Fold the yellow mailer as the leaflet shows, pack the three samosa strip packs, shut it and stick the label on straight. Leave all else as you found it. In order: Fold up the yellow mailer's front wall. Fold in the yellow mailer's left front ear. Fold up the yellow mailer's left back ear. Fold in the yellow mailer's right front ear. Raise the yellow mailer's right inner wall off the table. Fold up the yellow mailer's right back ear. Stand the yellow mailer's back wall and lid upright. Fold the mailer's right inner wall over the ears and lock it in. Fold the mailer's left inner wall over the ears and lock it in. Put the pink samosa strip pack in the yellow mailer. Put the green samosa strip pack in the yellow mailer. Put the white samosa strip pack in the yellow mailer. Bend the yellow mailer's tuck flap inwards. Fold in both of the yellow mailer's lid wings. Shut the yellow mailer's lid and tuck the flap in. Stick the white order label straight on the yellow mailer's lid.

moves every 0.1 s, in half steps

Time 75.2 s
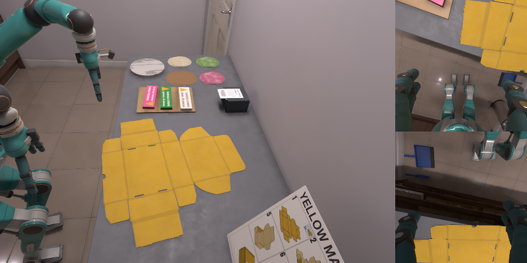C544 R399638351499600500462500593126t500425646i512574647m488574647e367585284 L417629441500600500538500408126t500575645i512426647m488426647e359583487

hold
B501499500
B504495499
B507490498
B511485497
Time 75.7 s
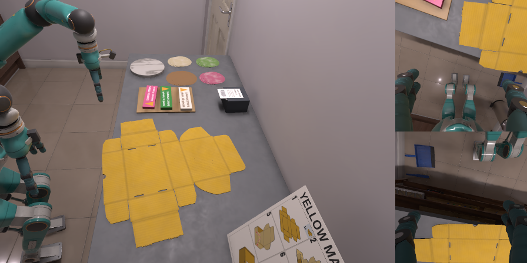C544 R400637350499600500462500593126t500425646i512574647m488574647e369585282 L418629441501600500538500408126t500575645i512426647m488426647e361583486

B514480496
B517476495
B520473495
B522470494
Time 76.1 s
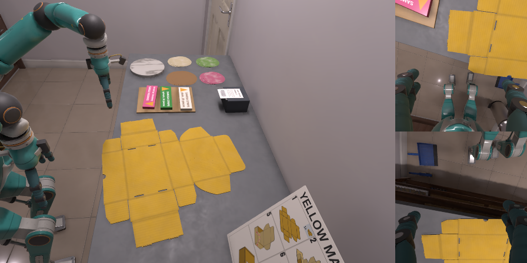C544 R410637342499600500464500593126t500425646i512574647m488574647e378585275 L429629433501600500537500407126t500575645i512426647m488426647e373583478

B524467494
B525465493
B526463493
B526463493
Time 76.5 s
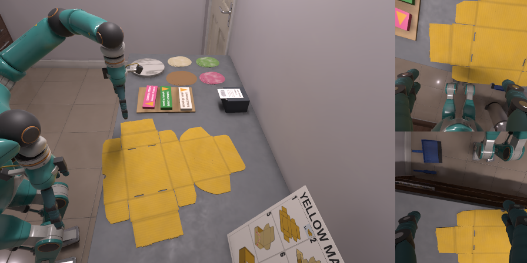C544 R426638329499600500466500594126t500425646i512574647m488574647e392585263 L447629419500600500535500406126t500575645i512426647m488426647e391583466

B526464493
B525465493
B524466494
B522468494
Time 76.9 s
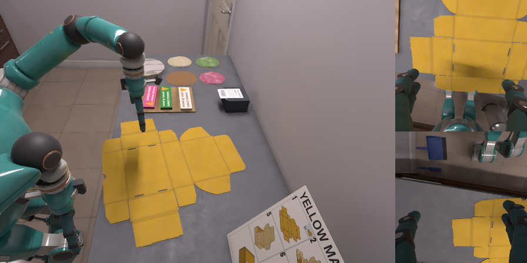C544 R441638315499600500468500595126t500425646i512574647m488574647e405585250 L464629405500600500533500406126t500575645i512426647m488426647e409583454

B521471494
B518475495
B516479496
B513483497
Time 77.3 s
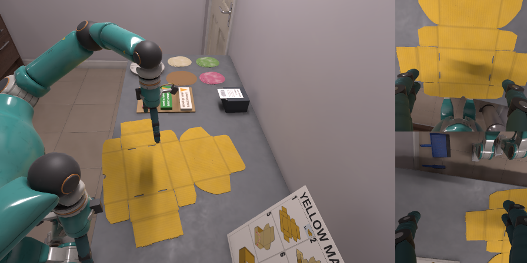C544 R452638306499600500469500595126t500425646i512574647m488574647e415585241 L477629395500600500531500405126t500575645i512426647m488426647e422583445

B509488498
B505492498
hold
hold
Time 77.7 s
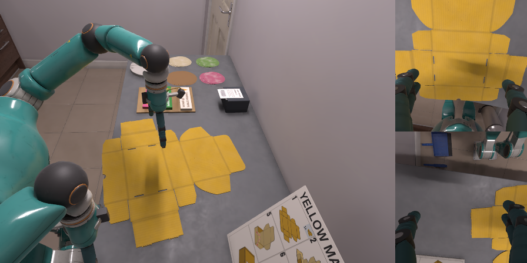C544 R456638302499600500470500595126t500425646i512574647m488574647e418585238 L481629391500600500531500405126t500575645i512426647m488426647e426583441

hold
hold
hold
hold
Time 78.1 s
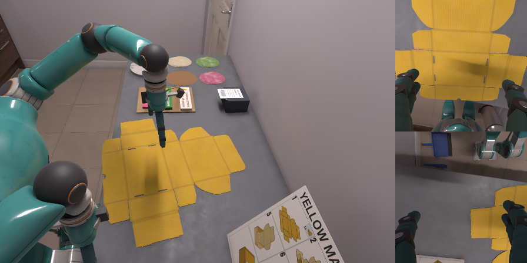C544 R455638302499600500470500595126t500425646i512574647m488574647e418585238 L480629391500600500531500405126t500575645i512426647m488426647e426583442

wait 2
Lt500505498i500495498m500495498
Lt500514492i500486493m500486493
Lt500522484i500477486m500477486
Lt500521482i500477484m500477484
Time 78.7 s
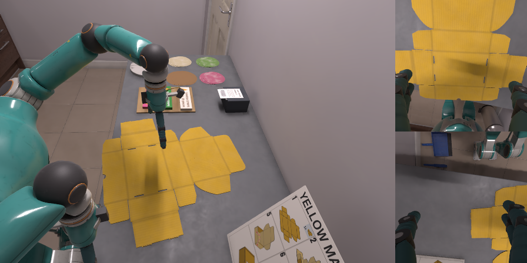C544 R455638302499600500470500595126t500425646i512574647m488574647e418585238 L480629391500600500531500405126t500584641i512418643m488418643e426583442

Lt500515487i500484488m500484488
hold
hold
hold
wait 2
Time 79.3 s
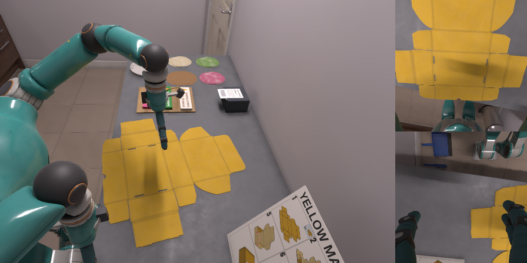C544 R455638302499600500470500595126t500425646i512574647m488574647e418585238 L480629391500600500531500405126t500602626i512398629m488398629e426583442

hold
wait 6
R501500503500506500500t500504500i500496500m500496500 L498504503500504500500t500496504i500505503m500505503
R503502507500516500500t500512500i500488500m500488500 L494508508500508500500t500488510i500513508m500513508
R507502514501530503500 L492510512500510500500t500488510i500513508m500513508
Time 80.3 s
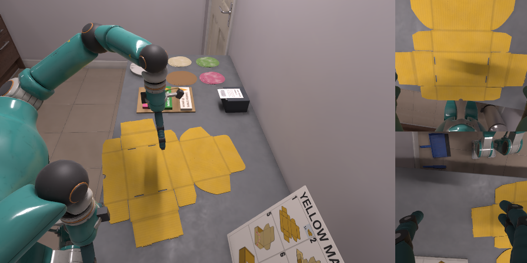C544 R456638303499600500478500598116t500433646i512565647m488565647e418583239 L479630392501600500527500404126t500595632i512406634m488406634e426584443

R509504518502542504500t500510499i500490499m500490499 L491512513500512500500t500497502i500502502m500502502
R511504524502552504500t500507499i500490499m500490499 L489518519500518500500t500490506i500509505m500509505
R511504527501560506500t500506500i500489500m500489500e509474530 L486522524500522500500t500496502i500504502m500504502
R513504528501562506500t500506500i500488500m500488500e513478528 L481524528500526500500t500489506i500510505m500510505
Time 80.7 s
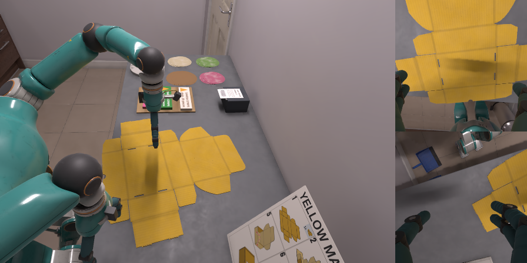C544 R458639309495600501519499598094t500442645i512553647m488553647e418576246 L477634397501600500513500401126t500587637i512414639m488414639e424586448

R514506526502562504500t500506500i500494500m500494500 L480528530500528500500t500502499i500501500m500501500
R514504526502562504500t500507500i500495500m500495500e481454550 L478530533500532500500t500496503i500506503m500506503
R509504518502544504500t500508500i500497500m500497500e479460546 L479530534499532502500t500504498i500496498m500496498
Rt500500501i500496500m500496500e487480523 L488518521499520502500t500499501i500501501m500501501
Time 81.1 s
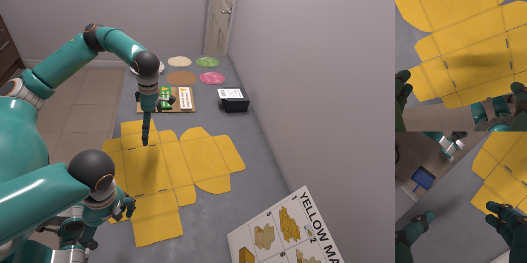C544 R460640314494600504554500584079t500450646i512547646m488547646e415568255 L472640404500600499490500400126t500586638i512416640m488416640e421589457

Rt500508501i500489500m500489500 L497506505t500503498i500496498m500496498
Rt500503500i500499500m500499500
Rt500507499i500496500m500496500
Rt500500499i500505500m500505500 L499500502i500498499m500498499
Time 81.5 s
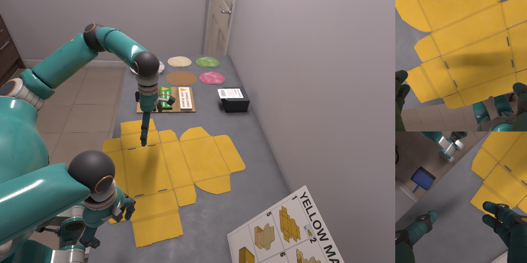C544 R460640313494600505554500584069t500455646i512542647m488542647e415567256 L472640404500600500489500401126t500588637i512413638m488413638e420590458

L496506507500506500500t500501500
L491512513500512500500
L485524526500524500500
L476534539500536500500
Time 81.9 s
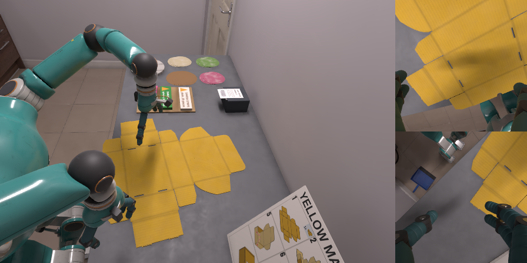C544 R461640313494600505554500584075t500454645i512545647m488545647e415567256 L469645408500600500475500403126t500589637i512413638m488413638e419592461

L468546551500548500500
L464552558500554500500e459526554
L462556561500556500500
L462554561500556500500
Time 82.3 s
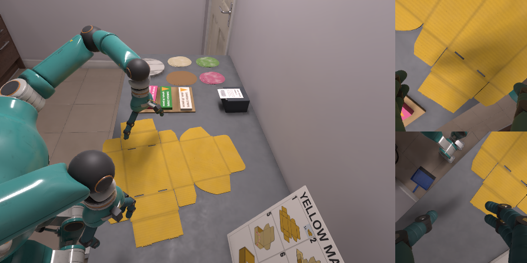C544 R460640313494600505553499584075t500454645i512545647m488545647e415567256 L463654419500600500443500418126t500589637i512413638m488413638e410598473

L462554561500558500500
L463554559500556500500
L465548553502550501500
L471538543502542501500
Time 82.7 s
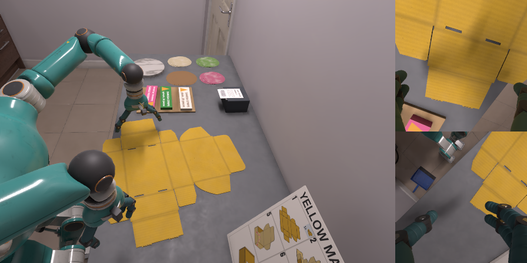C544 R460640313494600505553499584075t500454645i512545647m488545647e415567256 L453667434500600500413501452126t500589637i512413638m488413638e399605483

L483526529500530500500
L491516518500518500500
L496508507
hold
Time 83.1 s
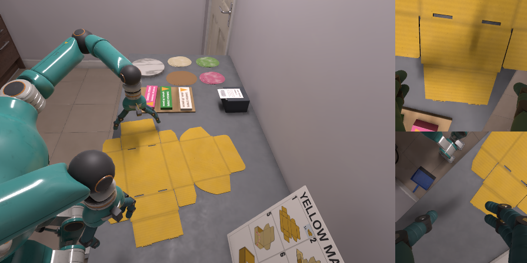C544 R460640313494600505553500584075t500454645i512545647m488545647e415567256 L451670437500600501407501462126t500589637i512413638m488413638e394607486

L500500500
hold
L500502500
L501514503e501498498
L501528503
L502536501
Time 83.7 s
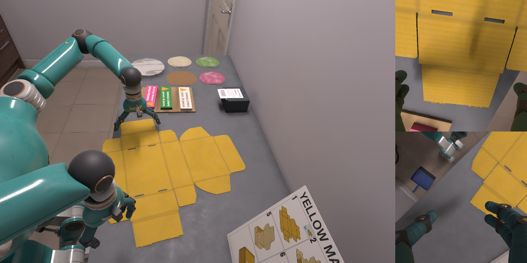C544 R460640313494600505553500584075t500454645i512545647m488545647e415567256 L451673437500600501408501462126t500589637i512413638m488413638e395608486

L502542501
L502536501
L500528500
L500514500
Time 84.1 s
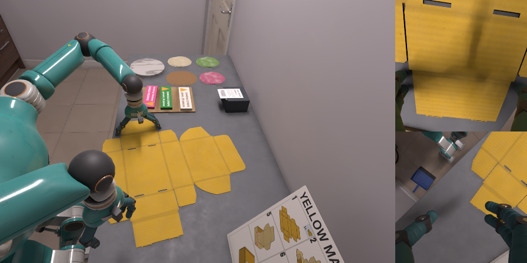C544 R460640313494600505553500584075t500454645i512545647m488545647e415567256 L452680438501600501408501462126t500590636i512412638m488412638e396610486

L498512499499500502500
Lt500498501i500501501
R502500501 Lm500501501
L500510500
L503508492t500497502i500503501m500502501
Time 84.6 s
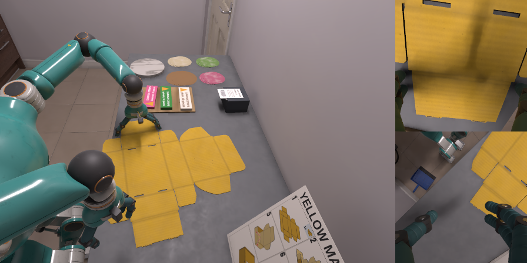C544 R460640313494600505553499585075t500454645i512545647m488545647e415567256 L452681437501600501408501462126t500590636i512411637m488411637e396611486

L510506485t500494503i500505502m500505502
L528504490t500491505i500508504m500507504
L546504499t500489506i500508504m500508504
L557506504e537502481
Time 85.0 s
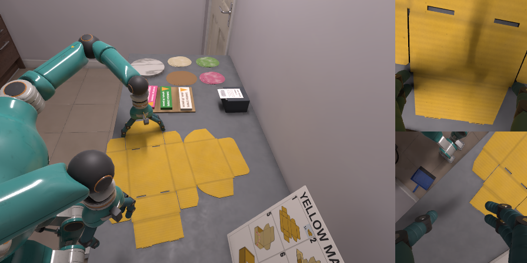C544 R460640313494600505553499584075t500454645i512545647m488545647e415567256 L459680436501600500407501462126t500585638i512417640m488417640e401611484

L555508508t500497502i500500501m500501501
L538504511t500499501m500499500
L517492514i500498500m500498500
L508464503t500499501
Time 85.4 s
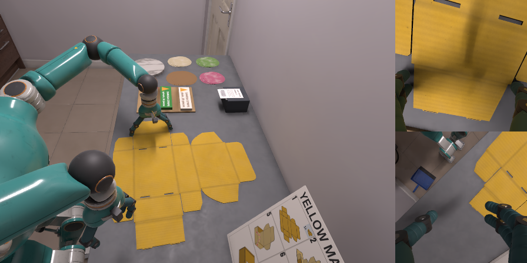C544 R461640313494600504553500584075t500454645i512545647m488545647e415567256 L465678438500600500408500462126t500585639i512416640m488416640e405611481

L509436487t500503498i500497498m500497498
L511428466i500497498m500497498
L514434457
L513450463t500502499
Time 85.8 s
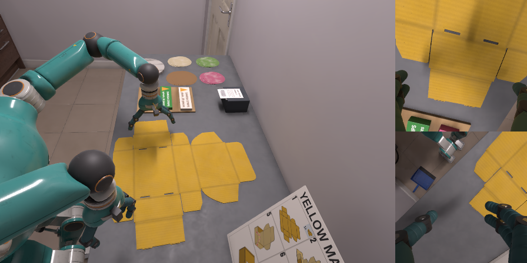C544 R461640313494600505553500584075t500454645i512545647m488545647e415567256 L468663431500600500407500462126t500588637i512413638m488413638e408606478

L508468474e514480483
L504484486
hold
hold
hold
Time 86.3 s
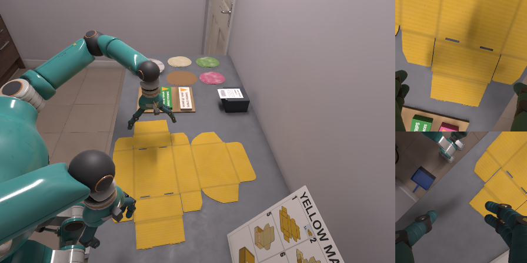C544 R461640313494600505553500584075t500454645i512545647m488545647e415567256 L469660428500600500408500462126t500589637i512413638m488413638e411603475

hold
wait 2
R501500498503496499500
R503498495503490499500
R503498492504484498500
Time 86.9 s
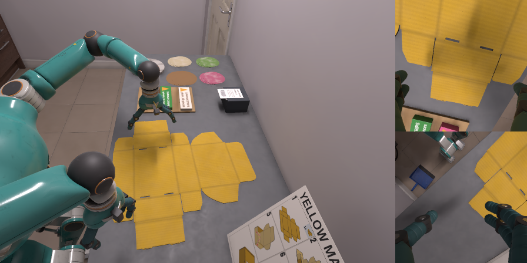C544 R461640313494600506550498586075t500454645i512545647m488545647e415568255 L469660428500600500408500462126t500589637i512413638m488413638e410603475

R503498492504478498500e499514483
R505498489506472499500e502516479
R506498487507468497500e505522474
R506498487508464496500e506526470
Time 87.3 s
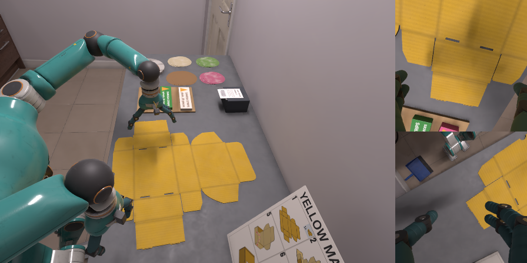C544 R462639311494599510528492596075t500454645i512545647m488545647e416572250 L469661428500600500408500462126t500589637i512413638m488413638e410604475

R506500487509458494500e509532468
R509500487509454494500e512536467
R511504488509448494500e517538468 L500500500
R511506491510444492500e519542467
